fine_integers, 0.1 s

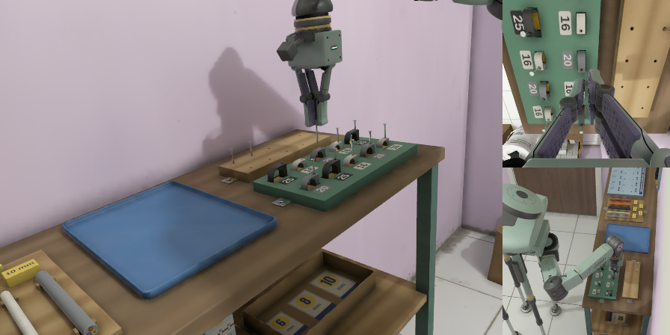R 610 -56 94, 1 0 -100, 100 1 1, 5. Base. Camera 150 525 268, 71 -62 -33, -68 -72 -13
60973,-5607,9402,22119,22237,146,452,0,0,0

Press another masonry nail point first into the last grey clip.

60262,-5657,9058,22179,22309,30,1,-10,-8,0
